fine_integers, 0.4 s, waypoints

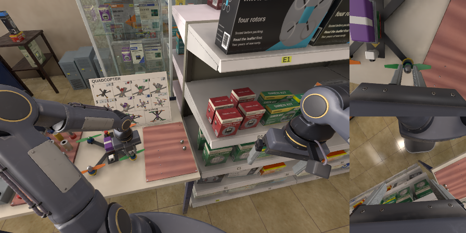R 307 -205 305, 0 0 -100, 0 100 0, 110. L 378 307 61, 0 0 -100, 60 -80 0, 25. Base. Camera 51 19 701, 68 16 -72, 23 -97 0
30726,-20454,30466,-3,-31394,11,11000,37778,30742,6067,29767,9988,55,2464,0,0,0

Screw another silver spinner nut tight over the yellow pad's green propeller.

30723,-20465,30467,-2,-31405,3,11000,37748,30724,6001,22900,21503,44,2464,-2,-1,0
